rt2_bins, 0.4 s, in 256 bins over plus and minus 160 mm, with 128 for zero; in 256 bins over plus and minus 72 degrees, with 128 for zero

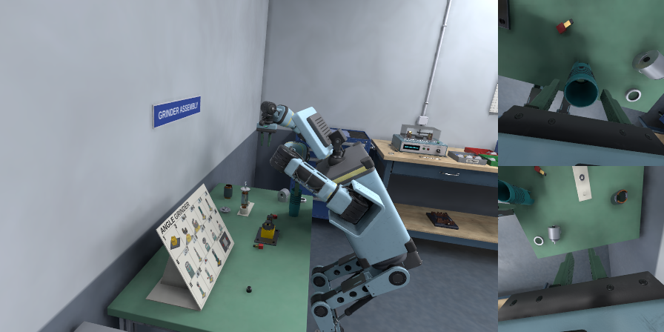R 522 -309 330, 0 1 -100, 100 0 0, 28. L 311 -126 141, 0 0 -100, 5 -100 0, 78. Base. Camera 293 1482 755, 17 -94 -30, -98 -19 7

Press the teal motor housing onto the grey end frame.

0 128 128 128 128 128 128 191 128 128 112 128 128 128 75 128 128 128
